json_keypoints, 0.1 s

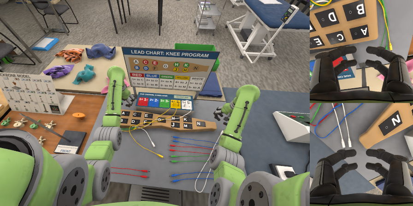R 493 -365 868, 0 0 -100, 59 81 0, 20, tips 19 -18 130, 18 18 130, -18 18 130, -18 -17 130. L 551 247 872, 0 1 -100, 23 97 1, 20, tips 18 17 131, 18 -18 130, -18 -18 131, -18 18 131. Base. Camera 106 -1 1542, 57 7 -82, 11 -99 -1
{"right": {"points": [492.8, -365.0, 988.3, 481.0, -380.5, 868.2, 504.4, -348.6, 868.3], "thumb": [18.7, -17.7, 130.3], "index": [18.4, 17.9, 130.4], "middle": [-18.4, 17.8, 130.3], "ring": [-18.4, -17.2, 130.2]}, "left": {"points": [550.7, 246.1, 991.7, 555.5, 266.2, 871.8, 546.5, 227.6, 871.5], "thumb": [18.3, 17.3, 130.9], "index": [18.4, -18.3, 130.1], "middle": [-18.4, -18.0, 130.8], "ring": [-18.4, 18.1, 131.1]}, "base": [0.0, 0.0, 0.000]}

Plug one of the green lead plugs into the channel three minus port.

{"right": {"points": [493.1, -361.3, 989.4, 481.2, -377.3, 869.4, 504.8, -345.3, 869.4], "thumb": [18.7, -18.2, 130.5], "index": [18.4, 18.4, 130.7], "ring": [-18.4, -17.2, 130.3]}, "left": {"points": [550.9, 249.8, 990.5, 555.6, 269.7, 870.6, 546.5, 230.6, 870.5], "thumb": [18.4, 17.9, 130.2], "index": [18.4, -18.2, 130.0], "middle": [-18.4, -17.9, 131.3], "ring": [-18.4, 18.9, 131.1]}, "base": [0.9, 34.7, 0.000]}
